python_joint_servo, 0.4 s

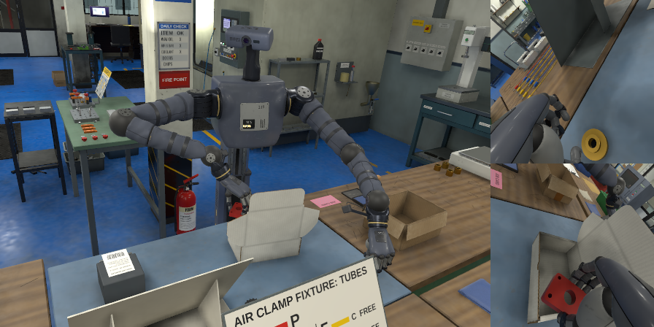R joints 89 63 -111 131 62 -38 20, 398 -144 155, 0 0 -100, 54 84 0, 44, tips 15 18 124, 21 78 125, 4 77 125, -12 77 122, -27 73 109. L joints 59 24 -57 52 56 -49 1, 726 200 75, 0 0 -100, -94 35 0, 27, tips 16 -18 106, 16 -76 107, 6 -43 74, -10 -40 66, -21 -39 60. Torso joints 812. Base. Camera 1481 -535 851, -85 32 -41, 32 94 6
right.servo_j([1.551, 1.103, -1.940, 2.286, 1.089, -0.668, 0.342])
right.gripper.move(0.044)
right.move_thumb(0.015, 0.018, 0.124)
right.move_index(0.021, 0.078, 0.125)
right.move_middle(0.004, 0.077, 0.125)
right.move_ring(-0.012, 0.077, 0.122)
right.move_little(-0.027, 0.073, 0.109)
left.servo_j([1.025, 0.424, -1.002, 0.912, 0.985, -0.854, 0.015])
left.gripper.move(0.027)
left.move_thumb(0.016, -0.018, 0.106)
left.move_index(0.016, -0.076, 0.107)
left.move_middle(0.006, -0.043, 0.074)
left.move_ring(-0.010, -0.040, 0.066)
left.move_little(-0.021, -0.039, 0.060)
torso.move(0.812)
base.move(0.000, 0.000, 0.000)

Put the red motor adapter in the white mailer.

right.servo_j([1.563, 0.812, -1.936, 2.055, 1.409, -0.603, -0.038])
right.gripper.move(0.029)
right.move_thumb(0.015, 0.049, 0.115)
right.move_index(0.021, 0.061, 0.122)
right.move_middle(0.004, 0.066, 0.123)
right.move_ring(-0.013, 0.072, 0.121)
left.servo_j([1.025, 0.424, -1.002, 0.912, 0.985, -0.853, 0.014])
left.move_thumb(0.016, -0.017, 0.106)
